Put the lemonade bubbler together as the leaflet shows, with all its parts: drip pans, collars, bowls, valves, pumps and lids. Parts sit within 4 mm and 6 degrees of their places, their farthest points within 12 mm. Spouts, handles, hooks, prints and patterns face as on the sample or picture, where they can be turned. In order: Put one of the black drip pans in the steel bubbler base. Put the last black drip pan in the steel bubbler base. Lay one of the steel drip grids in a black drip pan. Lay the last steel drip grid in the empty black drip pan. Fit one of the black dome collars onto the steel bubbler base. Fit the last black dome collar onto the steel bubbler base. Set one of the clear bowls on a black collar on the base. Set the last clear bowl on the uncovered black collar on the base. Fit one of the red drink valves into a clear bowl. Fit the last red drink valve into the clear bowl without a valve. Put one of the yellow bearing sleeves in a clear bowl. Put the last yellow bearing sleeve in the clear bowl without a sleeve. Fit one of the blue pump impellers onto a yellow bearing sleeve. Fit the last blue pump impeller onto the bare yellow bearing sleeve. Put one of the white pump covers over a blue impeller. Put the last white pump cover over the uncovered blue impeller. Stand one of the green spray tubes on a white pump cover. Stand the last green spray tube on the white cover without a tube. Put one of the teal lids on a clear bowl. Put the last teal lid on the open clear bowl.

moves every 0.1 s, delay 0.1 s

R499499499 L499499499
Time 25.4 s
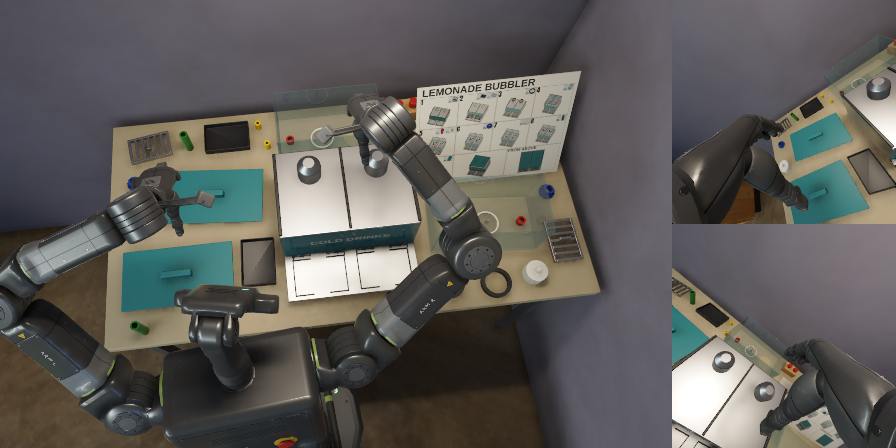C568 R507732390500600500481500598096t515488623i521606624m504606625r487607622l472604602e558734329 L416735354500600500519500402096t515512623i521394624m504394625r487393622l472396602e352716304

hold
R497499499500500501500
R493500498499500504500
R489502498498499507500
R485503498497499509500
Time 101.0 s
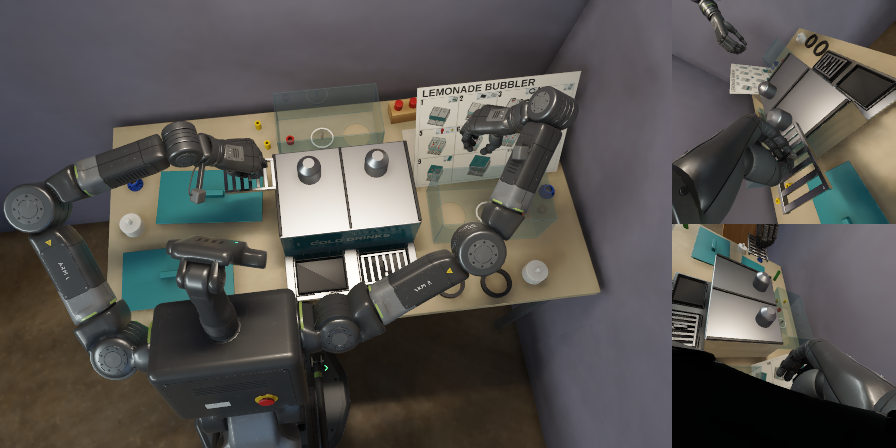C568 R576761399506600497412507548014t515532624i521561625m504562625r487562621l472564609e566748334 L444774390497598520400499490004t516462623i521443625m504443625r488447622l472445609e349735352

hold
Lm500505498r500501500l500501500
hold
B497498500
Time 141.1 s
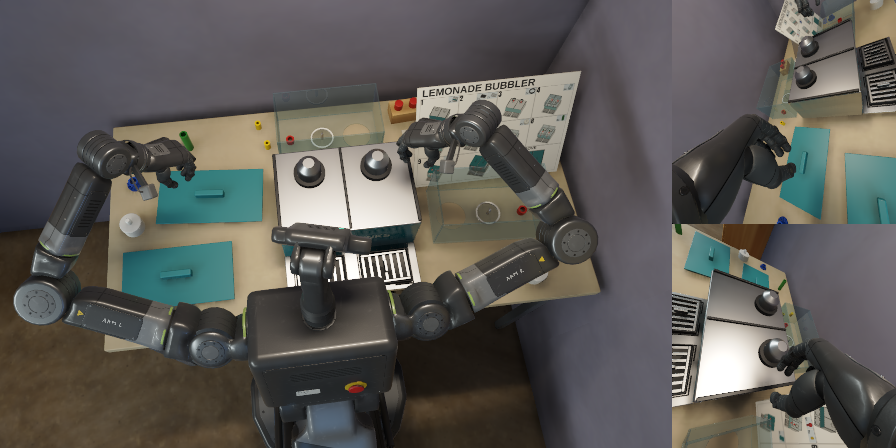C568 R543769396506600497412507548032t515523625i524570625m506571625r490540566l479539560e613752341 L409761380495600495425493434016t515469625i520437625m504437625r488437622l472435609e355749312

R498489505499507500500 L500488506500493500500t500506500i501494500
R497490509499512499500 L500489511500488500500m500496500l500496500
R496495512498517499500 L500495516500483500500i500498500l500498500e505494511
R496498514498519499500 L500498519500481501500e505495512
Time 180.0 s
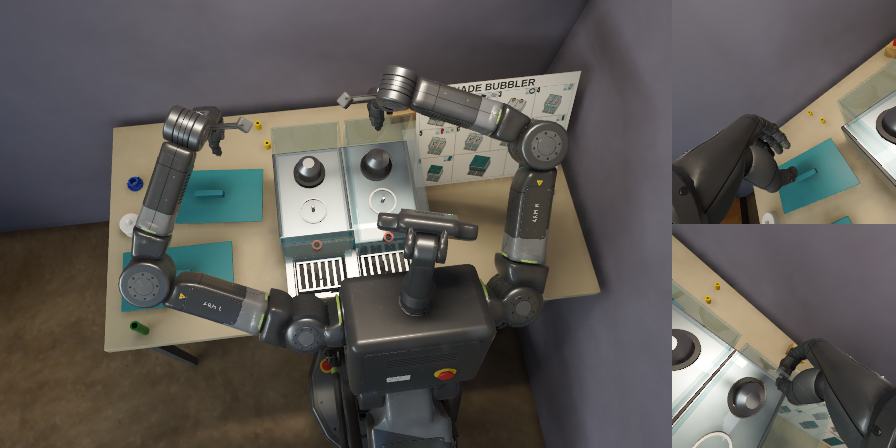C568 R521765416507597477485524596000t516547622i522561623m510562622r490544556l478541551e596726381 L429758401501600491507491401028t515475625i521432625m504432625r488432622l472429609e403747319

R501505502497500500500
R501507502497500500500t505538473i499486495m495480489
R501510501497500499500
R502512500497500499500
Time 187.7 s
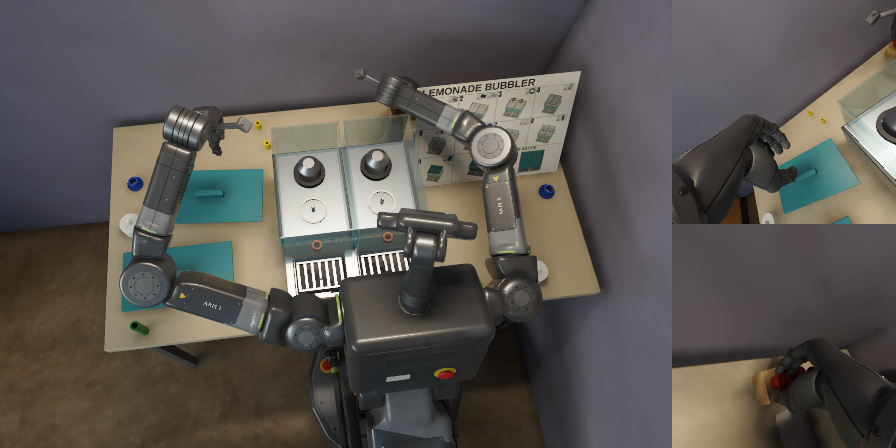C568 R542820469501600499557500582018t515530624i524564625m506563625r490540564l479539557e585756394 L429758401501600491507491401028t515475625i521432625m504432625r488432622l472429609e403748319

R501490499r500500497
R501484499r500500497l500501498
R501479499
R501476499r500501498l500501498e496489497
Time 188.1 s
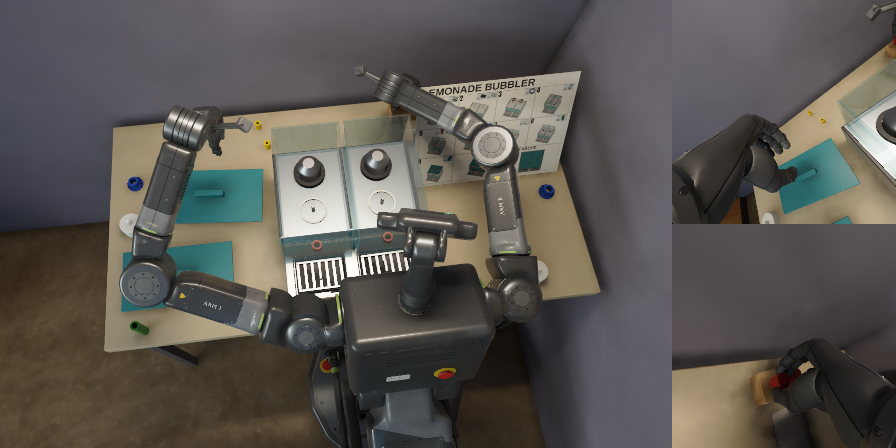C568 R542815469501600499557500582018t515530624i524564625m507563626r491540560l479540555e585754393 L429758401501600491507491401028t515475625i521432625m504432625r488432622l472429609e403748319

R501475499
R499475498497499501500
R497475498494498502500m500495498r499501499
R497477498494498502500
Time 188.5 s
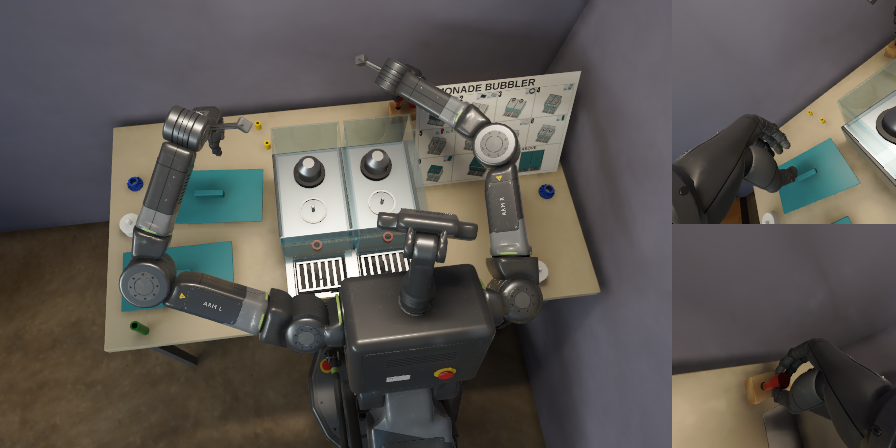C568 R541803468499600494555506583018t515530624i524564625m507563626r490541559l479541553e583750392 L429758401501600491507491401028t515475625i521432625m504432625r488432622l472429609e403748319

R498481498495498502500
R499487498496499501500r500501499l500500499
R500492499t500508498
Ri500496499
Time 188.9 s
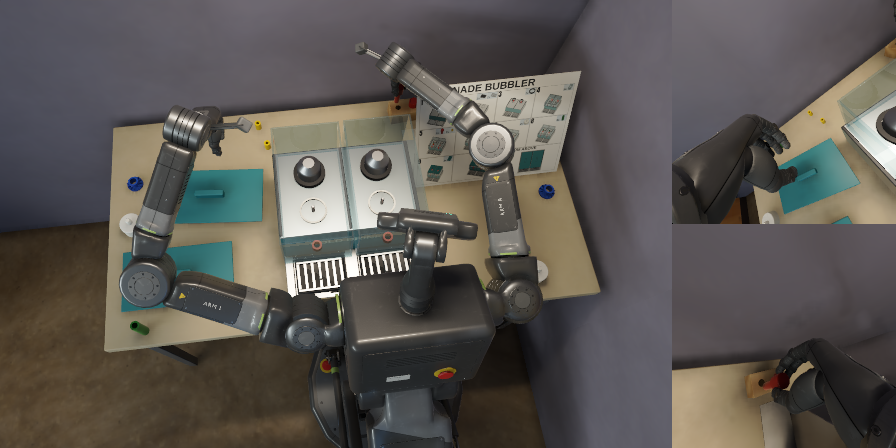C568 R540799468498599489554510583018t515530624i524564625m507563625r490542558l478541553e580749391 L429758401501600491507491401028t515475625i521432625m504432625r488432622l472429609e403748319

hold
R501499499500500501500t501509498
Rr500500499
hold
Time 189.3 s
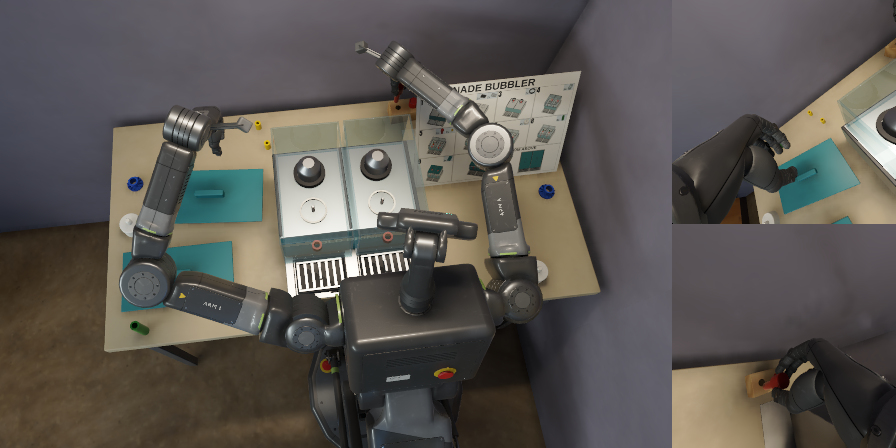C568 R540799468497599489554511583018t516530625i524563625m507563625r490542557l478541552e581749391 L429758401501600491507491401028t515475625i521432625m504432625r488432622l472429609e403748319

R500495496500498500500t501514496i498493499m499493498
R497489491500495499500t502522493i498490497m499489496
R491479484500490499500t502523492m499489495r500501499l500501499
R486469477500485499500i498489496m499489495e508478493
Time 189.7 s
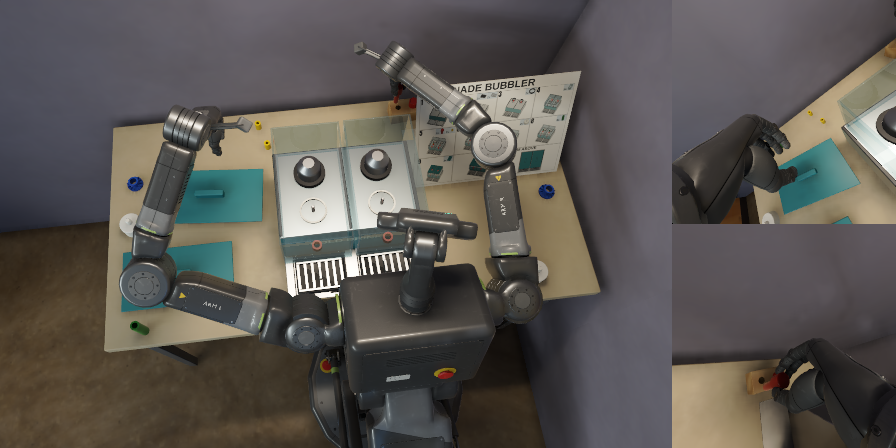C568 R537793464499599489545510589016t516531624i524563625m506562625r490543557l478541552e583746391 L429758401501600491507491401028t515475625i521432625m504432625r488432622l472429609e403748319

R483463473500482499500e508476491
R482460471500480499500e507476490
R482460470499480499500t501519494i499491497m500491496
R482461470499481498500t501517495i499492498m501492497
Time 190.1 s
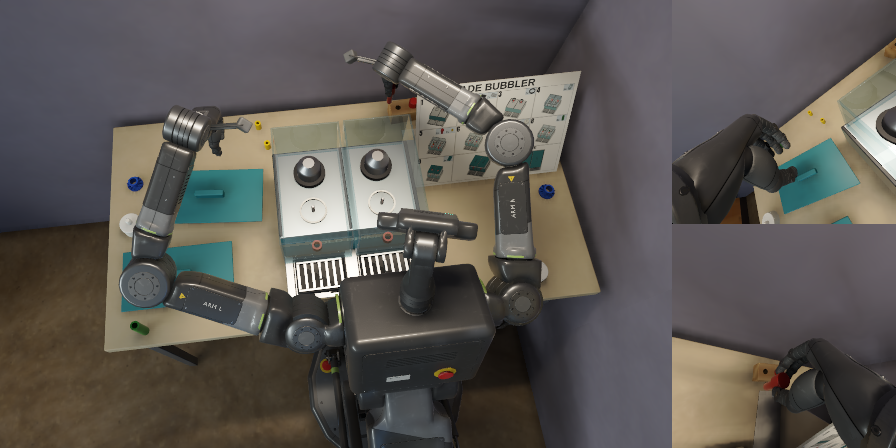C568 R530779453504599489522510597016t515531624i523563625m505562625r490543556l478542551e587735386 L429758401501600491507491401028t515475625i521432625m504432625r488432622l472429609e403748319

R482461471500481499500
R483462472500480500500
R486462473500480500500e502484490
R487463473500480500500
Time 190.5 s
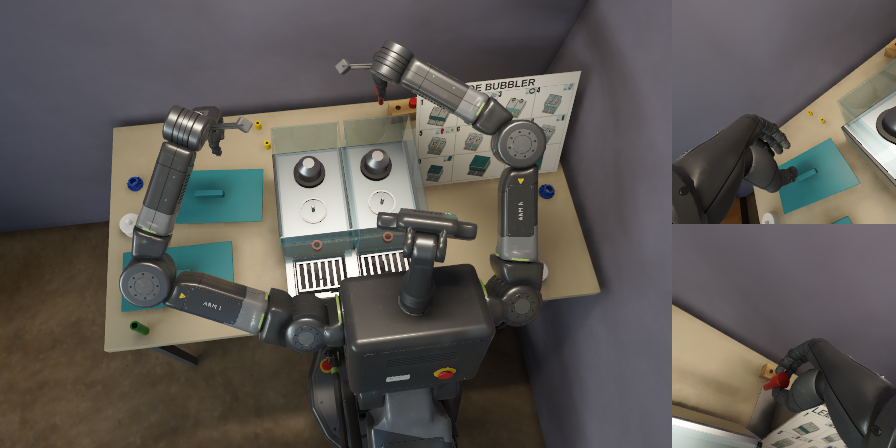C568 R522763442508599491494509599017t515531625i524563626m507562626r490543556l478542551e588728382 L429758401501600491507491401028t515475625i521432625m504432625r488432622l472429609e403748319

R488464474500481501500
R490466476500481502500
R491467476500481503500
R491469474500481503500
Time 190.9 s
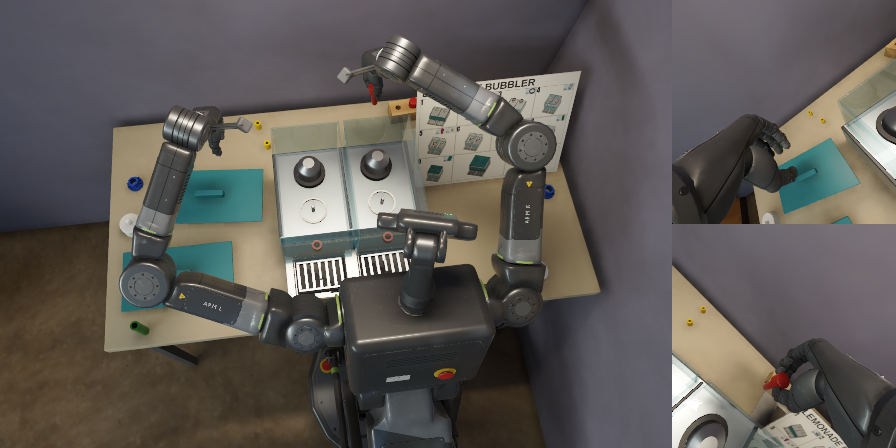C568 R517747431508600494463508592017t515531625i524563626m507562626r490543556l478542551e590724379 L429758401501600491507491401028t515475625i521432625m504432625r488432622l472429609e403748319

R490474472500481503500e504493494
R489479469501480503500
R488484466501480502500
R487490464500481502500
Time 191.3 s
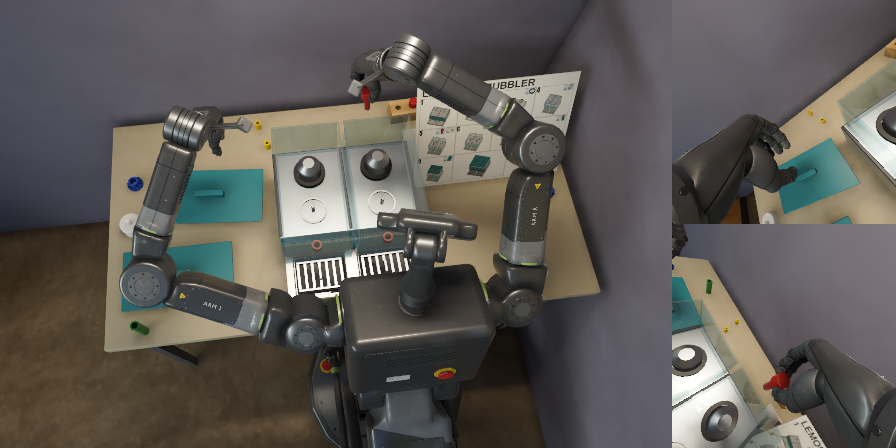C568 R511740418506600498438506578017t515531625i524563626m507562626r490543556l478542551e592721377 L429758401501600491507491401028t515475625i521432625m504432625r488432622l472429609e403748320

R486495461500481502500t501518494i499491497m499491496
R485499458500480501500e502500500
R485501456500480501500
R484501455500481501500t501519493i498491497m500490496
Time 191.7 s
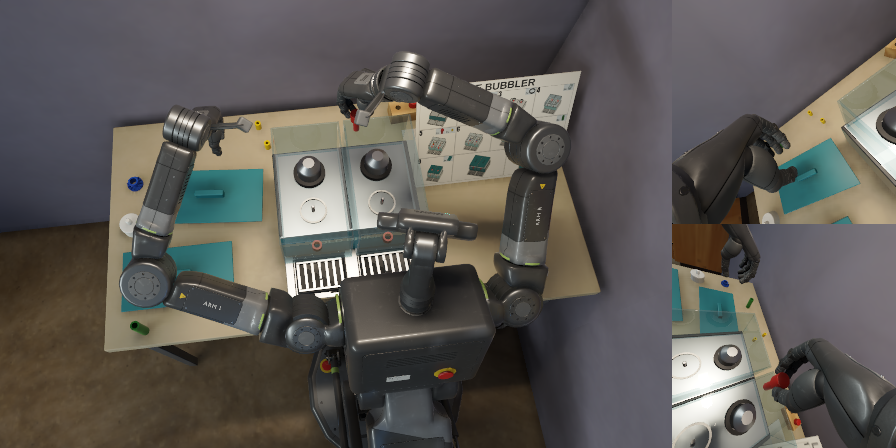C568 R505739403505600500420504560016t515531625i524563625m506562625r490543556l478542551e593721377 L429758401501600491507491401028t515475625i521432625m504432625r488432622l472429609e403747319

R484502457500481501500t502521493
R484502457500480501500i498490497m500489496
R485502456499481502500e491502502
R485503455499481502500e489502501
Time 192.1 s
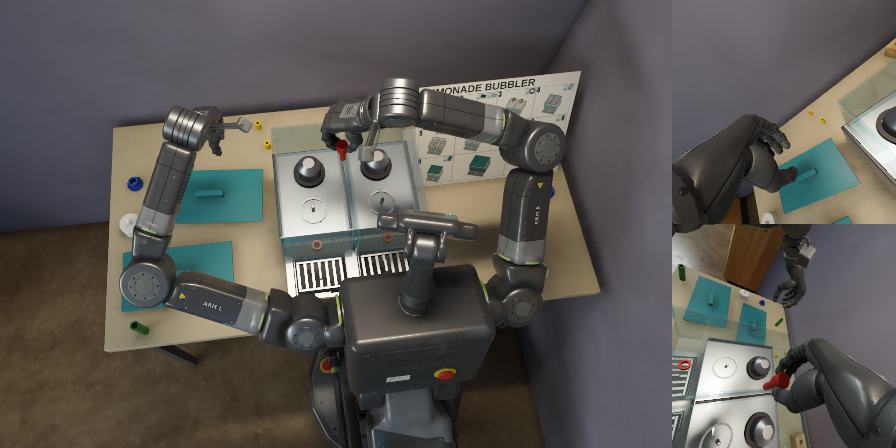C568 R496741382503600501405503532016t515531624i524563625m507562626r490543556l478542551e591722378 L429758401501600491507491401028t515475625i521432625m504432625r488432622l472429609e403747319

R485505455500481501500t502522492i498489496m499489495e488504502
R484510454500481501500e484505503
R485517452500482501500e485506504
R487524452500483501500e485509505
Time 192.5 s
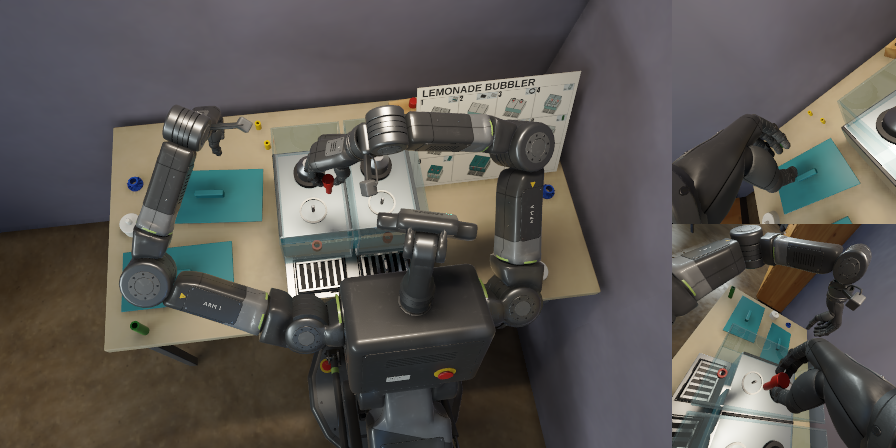C568 R489747363501600502400501505016t515531624i524563625m506562626r490543556l478542551e585724379 L429758401501600491507491401028t515475625i521432625m504432625r488432622l472429609e403747320

R490528459500487501500t502524491m500489495
R494529470500491501500
R497525481500494501500
R500517492
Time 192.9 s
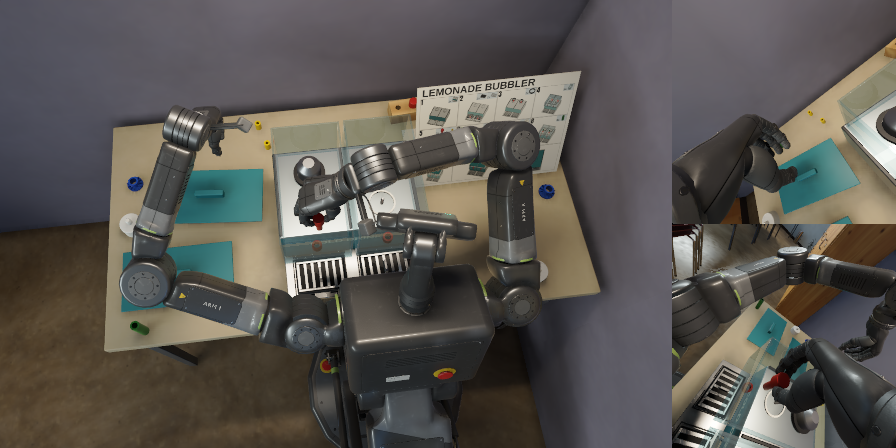C568 R485758352500600503400500492016t515532624i524563625m507562626r490543556l478542551e581728381 L429758401501600491507491401028t515475625i521432625m504432625r488432622l472429609e403748320

R501508498
R501503500
hold
R501499499
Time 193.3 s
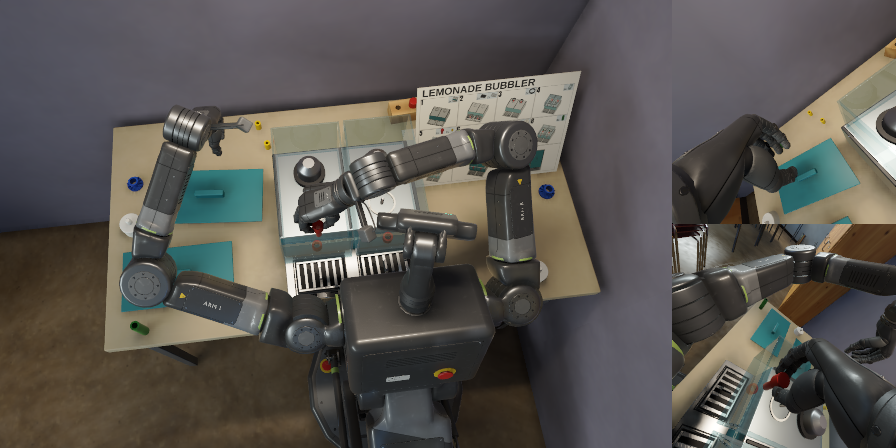C568 R485760352500600502400500492016t515532624i524563625m507562626r490543556l478542551e581729382 L429758401501600491507491401028t515475625i521432625m504432625r488432622l472429609e403748320

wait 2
R501507499500500501500i498488496m499488495
R500517499t502524491
R499527499500500502500e502509506
R499530499500500503500e502511507
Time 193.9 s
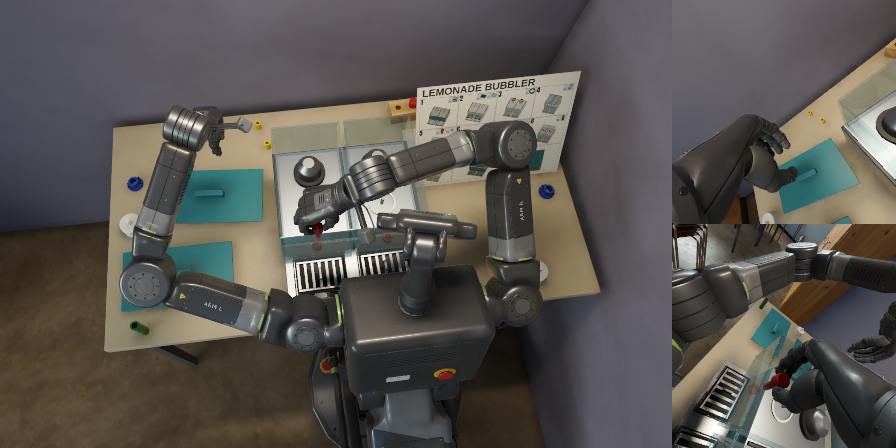C568 R485765352499600502400499493016t515532624i523563625m506562626r490543556l478542551e581731383 L429758401501600491507491401028t515475625i521432625m504432625r488432622l472429609e403748320

R500526499e502511507
R501518499500500502500e500509505
R501512499e501505503
R501509498e499502501
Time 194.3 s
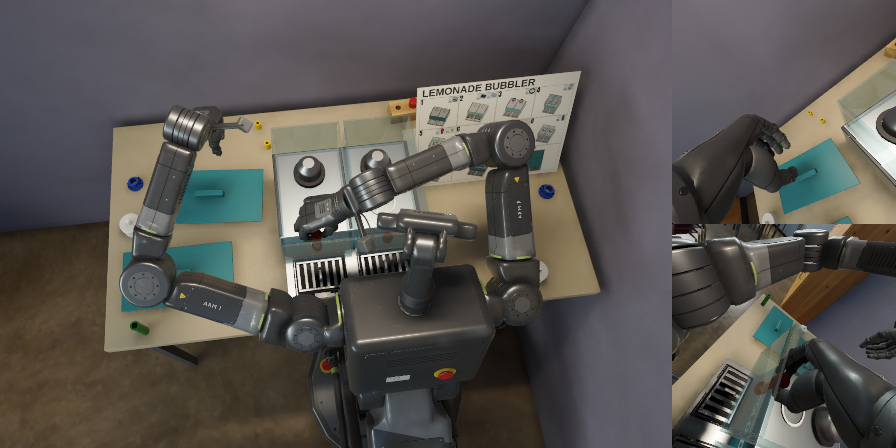C568 R484776352496600502400496493016t515532624i523563625m506562626r490543556l478542551e582735386 L429758401501600491507491401028t515475625i521432625m504432625r488432622l472429609e403748320

hold
R501501499
hold
hold
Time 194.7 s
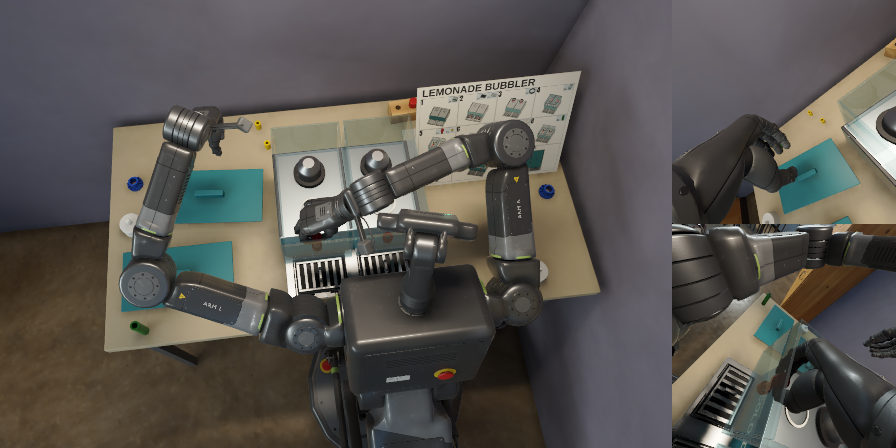C568 R484777352496600502400496492016t515532624i523563625m506562626r490543556l478542551e582735386 L429758401501600491507491401028t515475625i521432625m504432625r488432622l472429609e403747320

hold
R501505499
R501510499
R501514499
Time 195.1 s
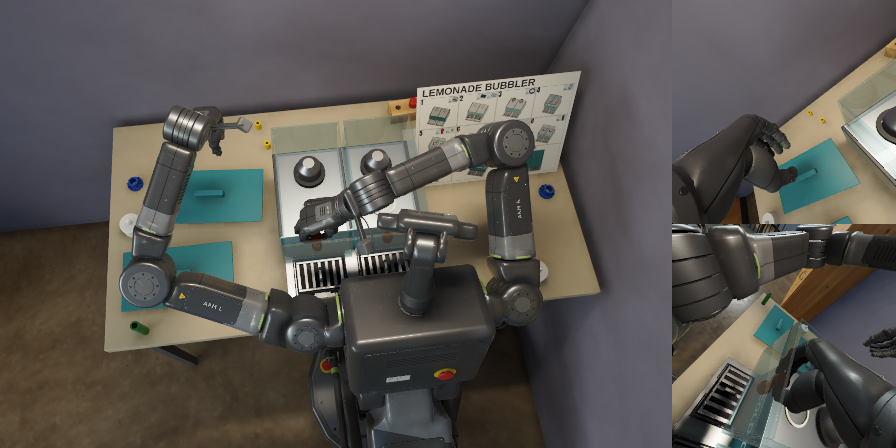C568 R484779352496600502400496493016t515532624i523563625m506562626r490543556l478542551e582736386 L429758401501600491507491401028t515475625i521432625m504432625r488432622l472429609e403747320

R501517499
R501518499
R501518499
R501517499
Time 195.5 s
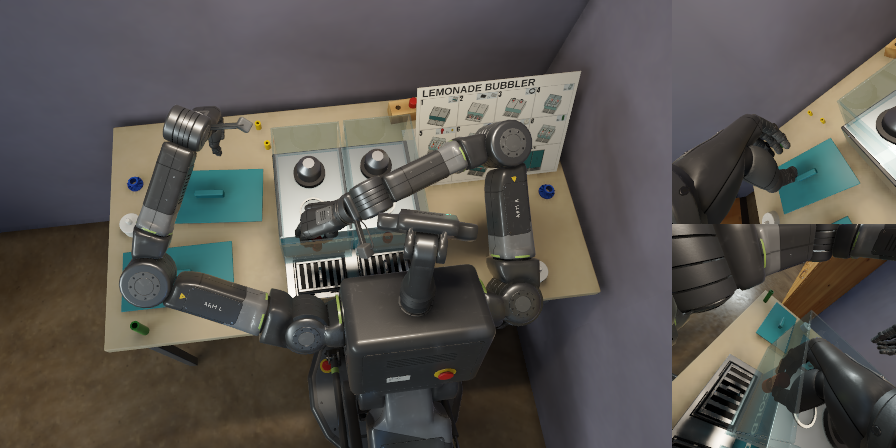C568 R484784352496600502400496493016t515532624i523563625m506562626r490543556l478542551e582738387 L429758401501600491507491401028t515475625i521432625m504432625r488432622l472429609e403747320

R501514499
R501509499
hold
hold
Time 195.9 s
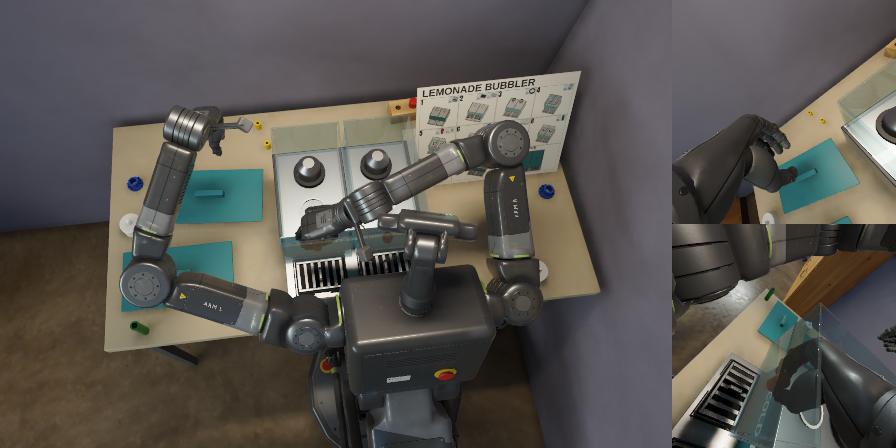C568 R484787352495600502400495493016t515532624i523563625m506562625r490543556l478542551e581739388 L429758401501600491507491401028t515475625i521432625m504432625r488432622l472429609e403747320

R501503499t502519494i499491497m500491496
R501500499t500506498i500497499m500497499
R501500499t500499500i500501500m500501500
R502500499t500499500m500501500
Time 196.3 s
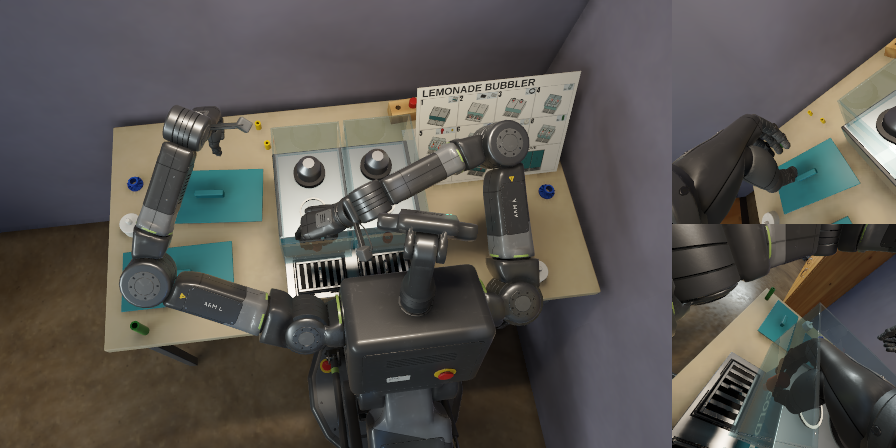C568 R484787352496600502400496493019t515530624i524565625m506564626r490543556l478542551e581739388 L429758401501600491507491401028t515475625i521432625m504432625r488432622l472429609e403748320

Rt500499500i499502500m500502500
Rt500498500i500502500m500502500
Rt500497500i500503500m500503500
Ri500503500m500503500
Ri500501500
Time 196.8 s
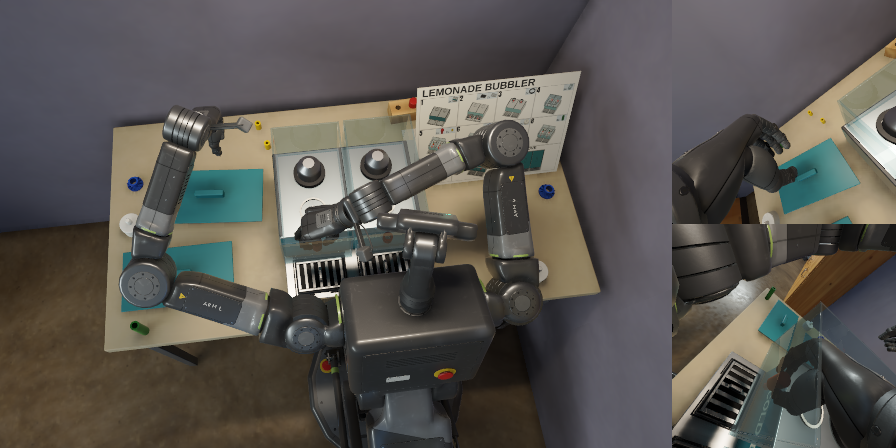C568 R484787352496600502400496493025t515527624i524568625m506567626r490543556l478542551e581739388 L429758401501600491507491401028t515475625i521432625m504432625r488432622l472429609e403747320

R501494499t500499500r500498504l500500503
R501486499r500499504l501498505e500494497
R501473500r500497505l500499503e501488494
R501459501r500498504l501498504e502486493
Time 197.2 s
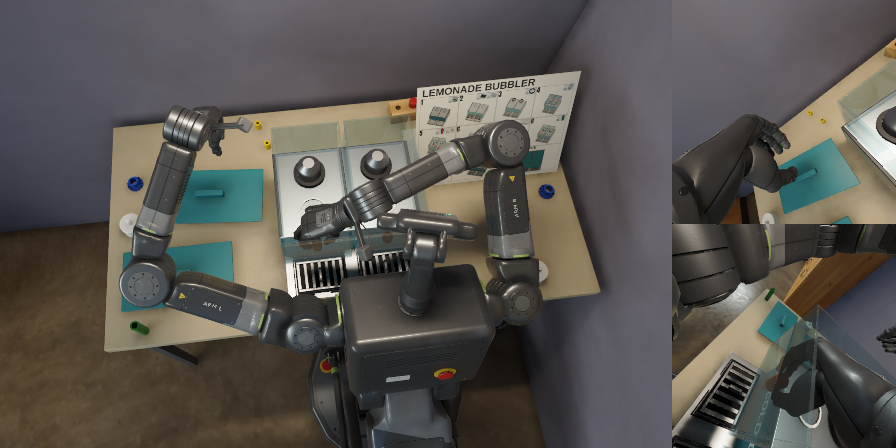C568 R484782352496600502400496493027t515526624i524568625m506568626r490541561l478540555e582736386 L429758401501600491507491401028t515475625i521432625m504432625r488432622l472429609e403748320

R502449503r500498503e501484491
R503444504500501499500r500500502l501499503e499483490
R506450509500505498500t500496500i500503500m500503500r500500502e501480488
R511462516501511496500
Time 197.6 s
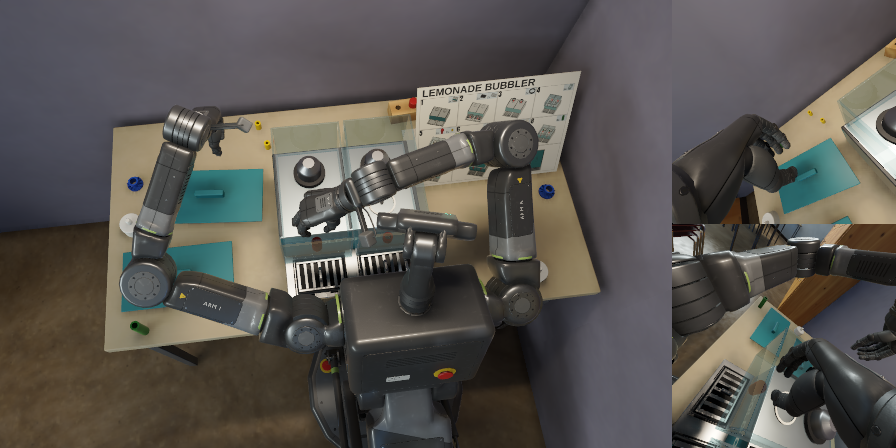C568 R485762353497600502400497494027t515526624i524568625m506568626r490539564l479539558e583729382 L429758401501600491507491401028t515475625i521432625m504432625r488432622l472429609e403747320

R515473522502516494500r500501501l500500501
R517481525502518493500t500499500r500501501
R517486526502519494500
R517489525501519495500
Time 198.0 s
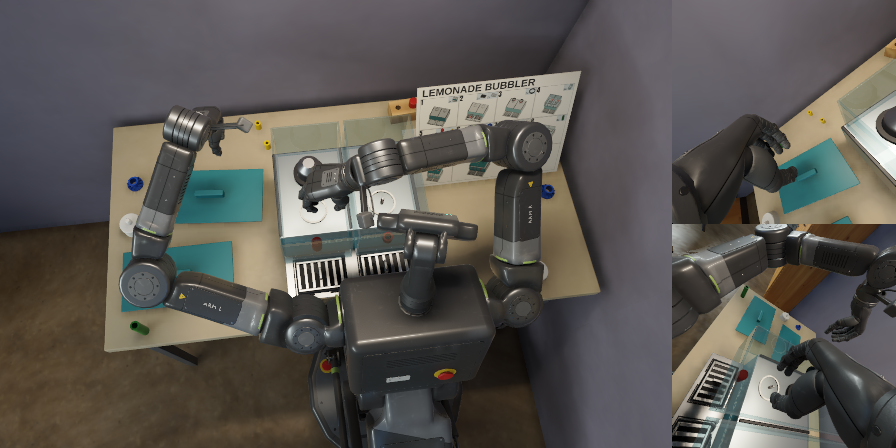C568 R491752363506600504402505517033t515523624i524571625m506571626r490540566l479539559e587721377 L429758401501600491507491401028t515475625i521432625m504432625r488432622l472429609e403747320

R517491525500519496500
R516493526500520497500
R516496527499519499500e510493494
R516497527498519500500
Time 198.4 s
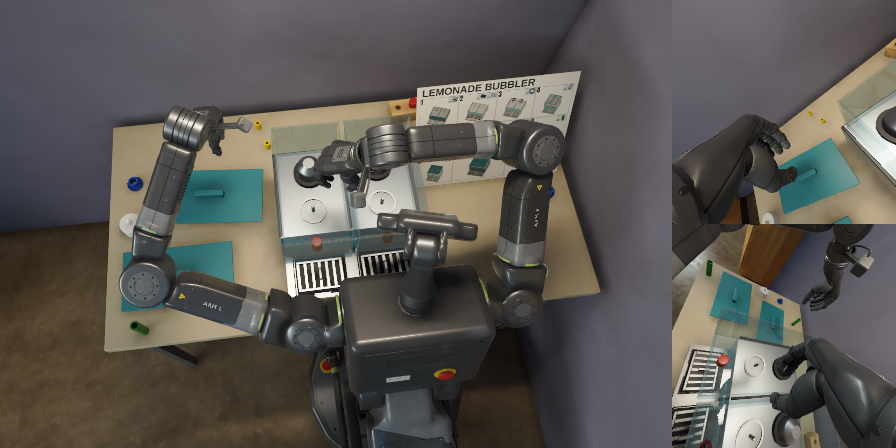C568 R499749375512599500412510547033t515523624i524571625m506571626r490540566l479539560e591718374 L429758401501600491507491401028t515475625i521432625m504432625r488432622l472429609e403747320

R516498527497519500500
R516498527498520501500
R516499527498520501500
R517499526497519501500
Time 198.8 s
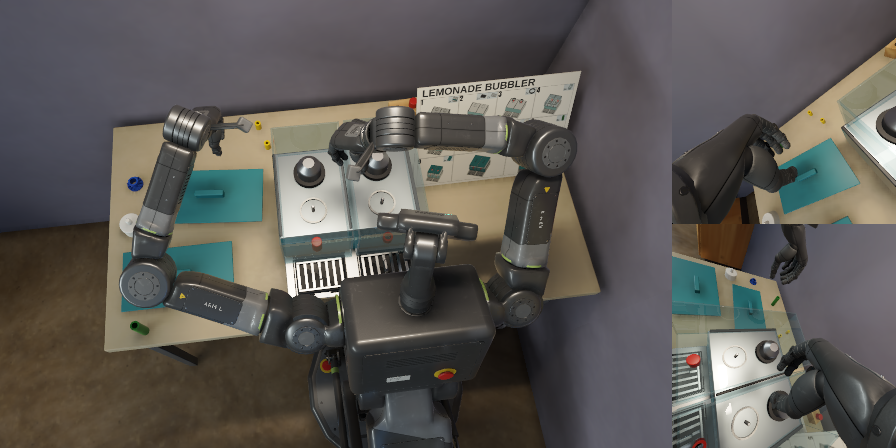C568 R506748387510599493429512569033t515523624i524571625m506571626r490540566l479539560e596718374 L429758401501600491507491401028t515475625i521432625m504432625r488432622l472429609e403747320

R516499526497519501500
R516498527498520501500e504498497
R516498527498520500500e503497496
R516498526497519501500e502499498
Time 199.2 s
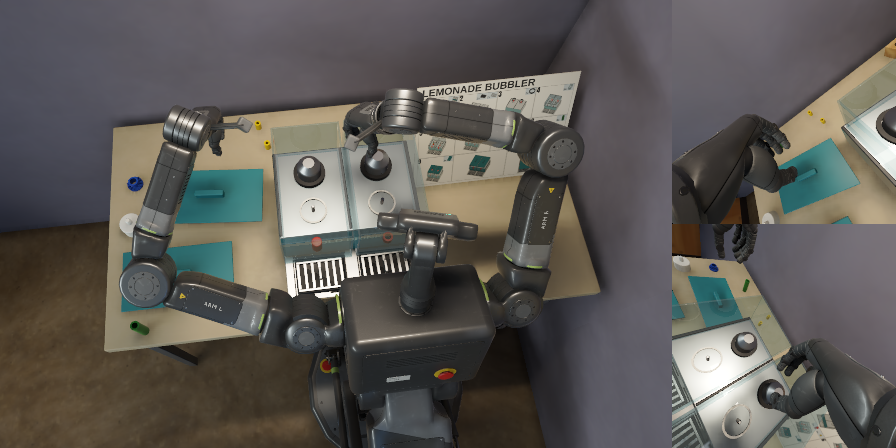C568 R512748398505599486452515586033t515523624i524571625m506571626r490540566l479539560e598717373 L429758401501600491507491401028t515475625i521432625m504432625r488432622l472429609e403748320

R516499525497519501500
R517499526498519501500
R517498527498519501500
R516499526497519501500
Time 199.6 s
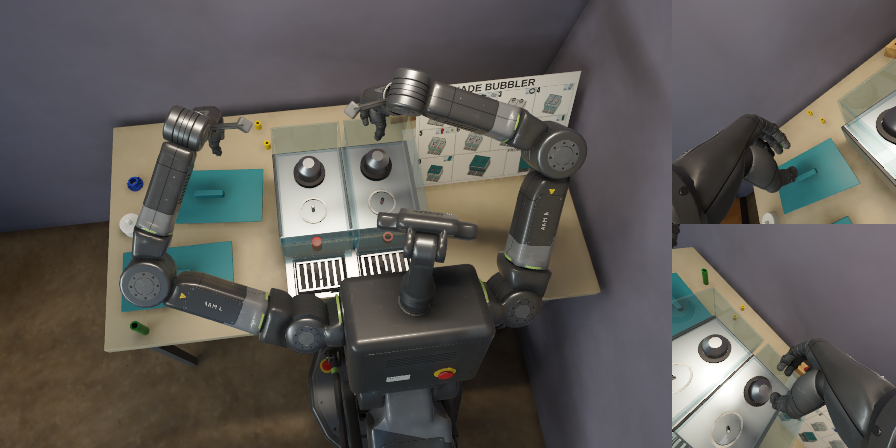C568 R519748409499598481477518596033t515523624i524571625m506571626r490540566l479539560e599718373 L429758401501600491507491401028t515475625i521432625m504432625r488432622l472429609e403748320

R516499526497520501500
R516499526498520500500
R516499526498519500500e493500501
R516500526498519501500e492500502
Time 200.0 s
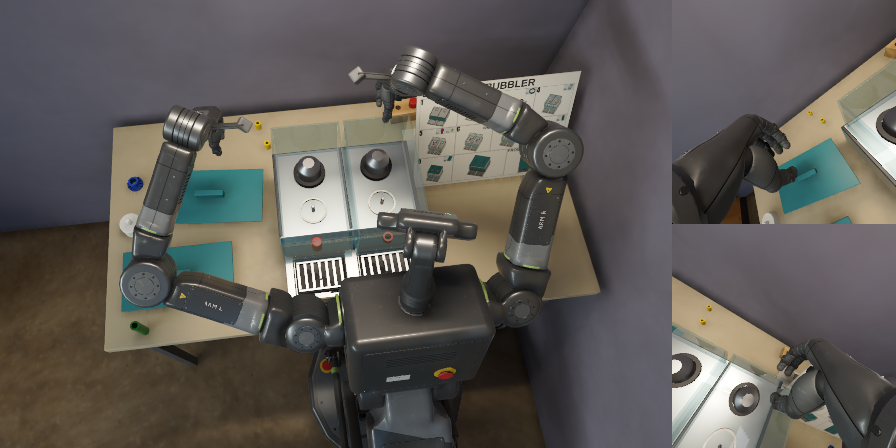C568 R525748421492597478505522597033t515523624i524571625m506571626r490540566l479539560e597718374 L429758401501600491507491401028t515475625i521432625m504432625r488432622l472429609e403748320

R516501526498519501500e492502502
R515504527499519501500
R513507528501519502500
R512509528502520502500
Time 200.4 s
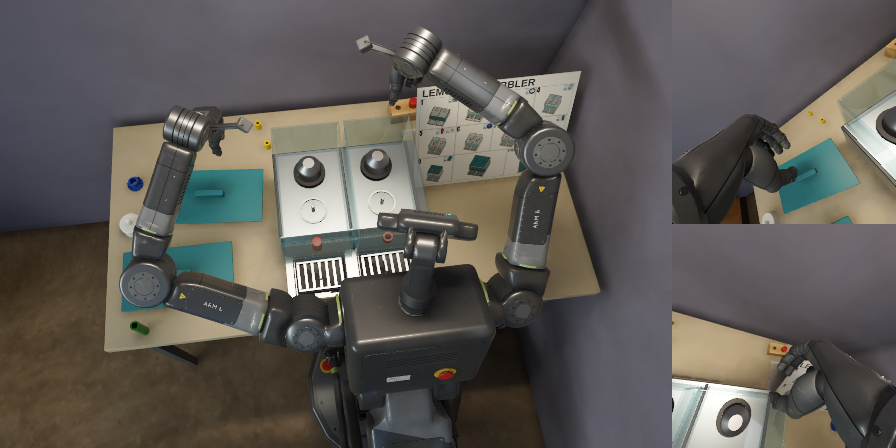C568 R530749431485597479528524593033t515523624i524571625m506571626r490540566l479539560e594720375 L429758401501600491507491401028t515475625i521432625m504432625r488432622l472429609e403748320

R511511528503519502500
R509514528504519502500
R507518529505519502500
R506521529506518502500
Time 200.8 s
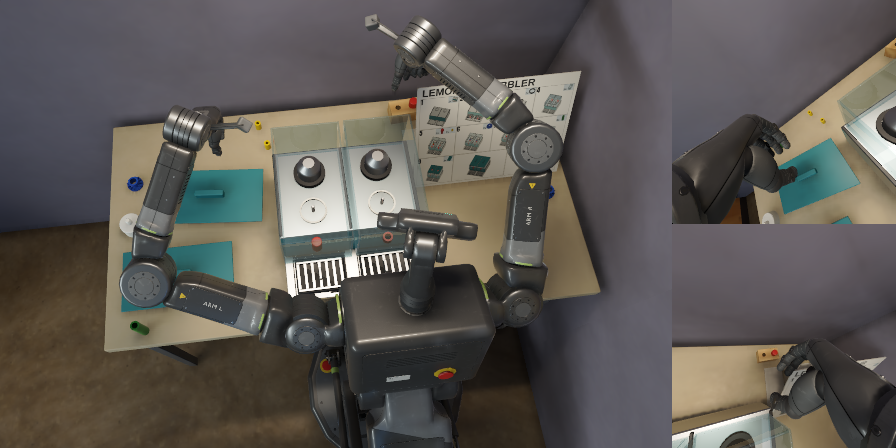C568 R534755444478597489552522582033t515523624i524571625m506571626r490540566l479539560e590724379 L429758401501600491507491401028t515475625i521432625m504432625r488432622l472429609e403748319

R505522529507518502500e487511508
R505522529508518502500e484510507
R505521529508518502500e483514508
R505523529507519502500
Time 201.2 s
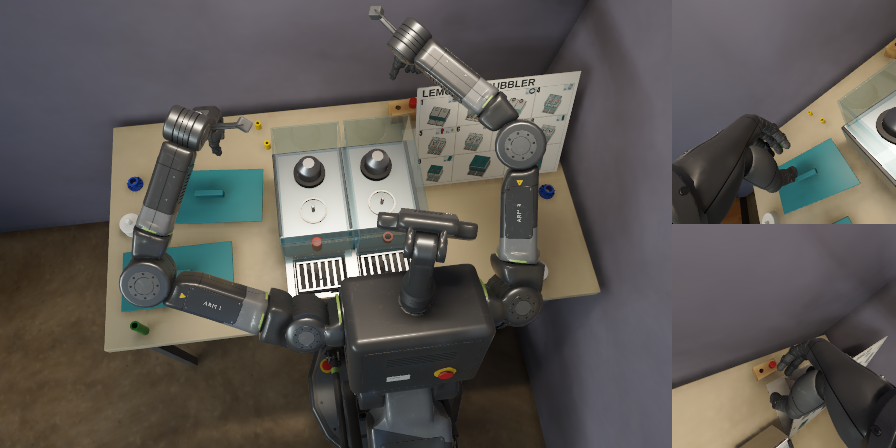C568 R536765457474596505572516568033t515523624i524571625m506571626r490540566l479539560e585729382 L429758401501600491507491401028t515475625i521432625m504432625r488432622l472429609e403748319

R506526529507519501500
R507531527507518501500
R510537522506518500500
R513544516504517500500
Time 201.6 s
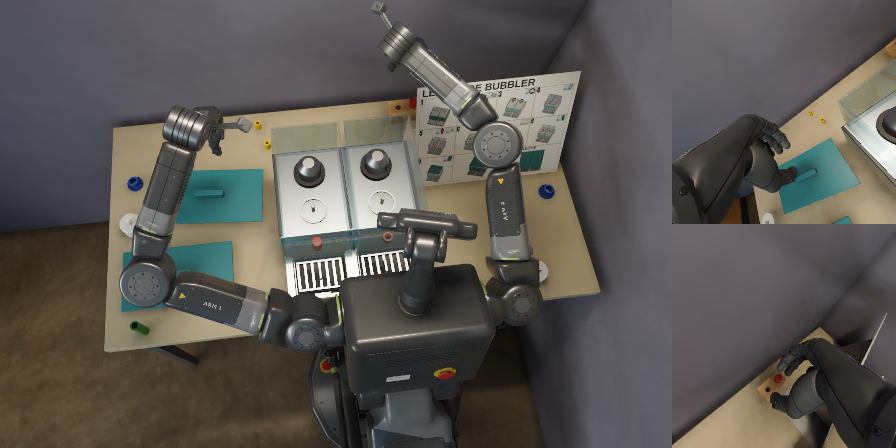C568 R538777470476595521587512547033t515523624i524571625m506571626r490540566l479539560e577738387 L429758401501600491507491401028t515475625i521432625m504432625r488432622l472429609e403748319

R516550509502515499500
R518553503501514497500
R521547497500513495500
R522538492500514495500e503523508
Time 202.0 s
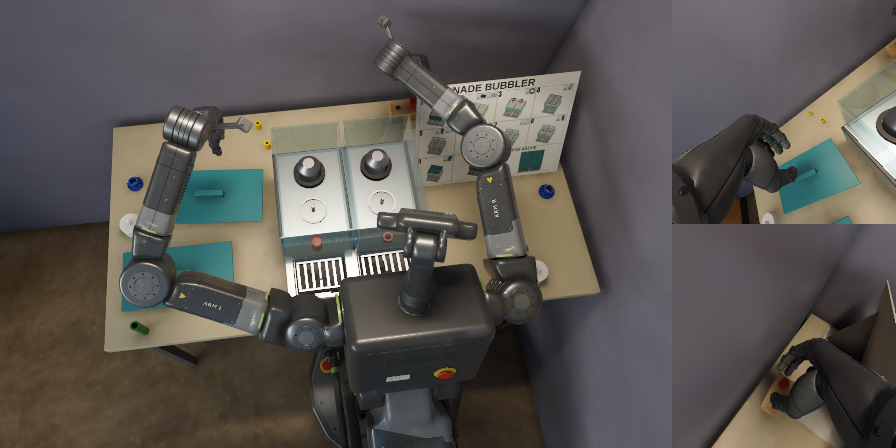C568 R546801474486595528597507525033t515523624i524571625m506571626r490540566l479539560e577749391 L429758402501600491507491401028t515475625i521432625m504432625r488432622l472429609e403748319

R519525492500512495500e503520505
R514515494500508497500
R507507496500504498500
R503501497500502499500
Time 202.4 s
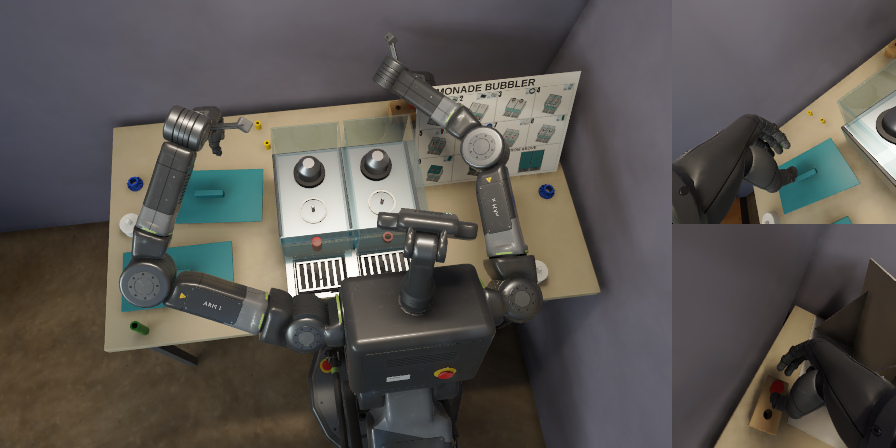C568 R552809472495595529599502512033t515523624i524571625m506571626r490540566l479539560e579754393 L429758401501600491507491401028t515475625i521432625m504432625r488432622l472429609e403748319

hold
hold
hold
hold
R501503499502501500500
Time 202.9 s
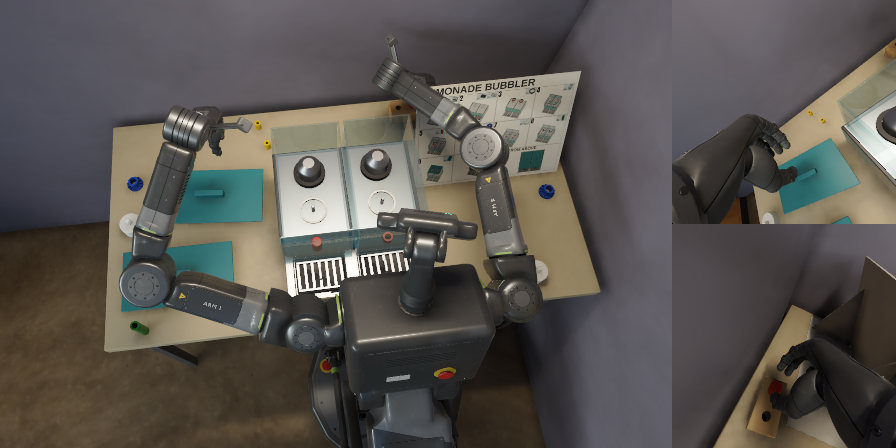C568 R552809471495596529599501511033t515523624i524571625m506571626r490540566l479539560e579754393 L429758401501600491507491401028t515475625i521432625m504432625r488432622l472429609e403748319

R501507498504502501500
R501510498506503501500
R502510498507504501500
R502510498506503501500
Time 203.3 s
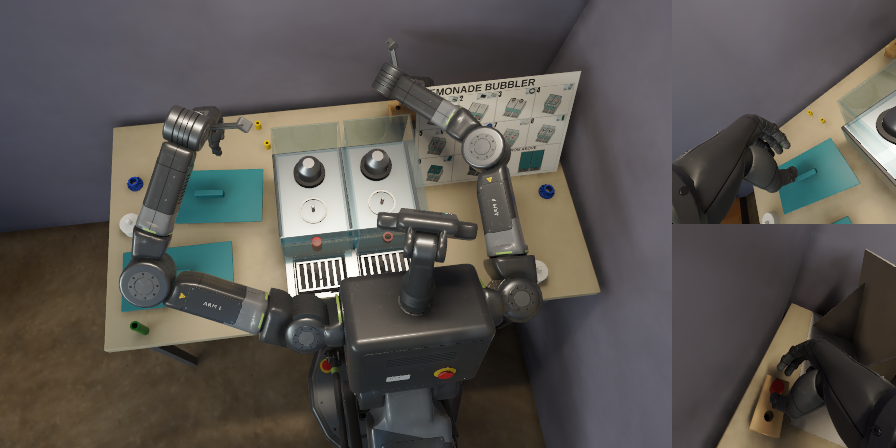C568 R552812471496593535600501508033t515523624i524571625m506571626r490540566l479539560e581755393 L429758401501600491507491401028t515475625i521432625m504432625r488432622l472429609e403748319

R501510498505503501500
R501510499
R500510499e500513502
R501508499501500500500
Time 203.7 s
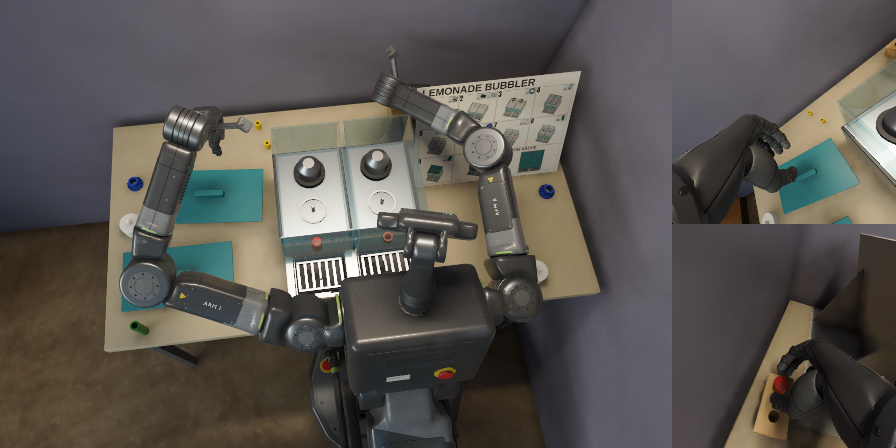C568 R553817471496591541600502505033t515523624i524571625m506571626r490540566l479539560e582758394 L429758401501600491507491401028t515475625i521432625m504432625r488432622l472429609e403748319

R502507499t500503500i500497500m500497500
R501504499i500498500m500497499
R501502499t501508499i500496500m500496499r500500497l500500498
Rt500501500i500499500m500499500r499500500l501500500
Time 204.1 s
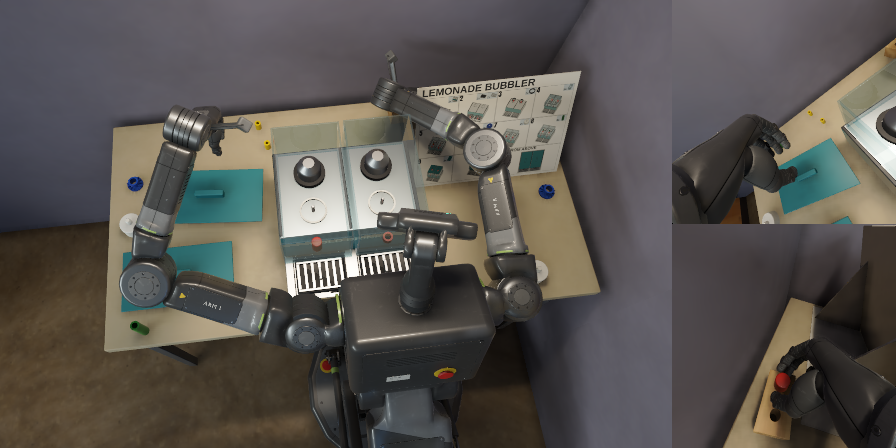C568 R553820471497591542600502505028t515525624i524569625m506568625r490540566l479539559e582760394 L429758401501600491507491401028t515475625i521432625m504432625r488432622l472429609e403748319

R501500499t500504499i500498499m500497499r500500499l500500499
Rt500505499i500496499m500496499r500500497l500500498
Rt500506499m500496499r500500497l501500497
Rt500503500i500498500r500500497
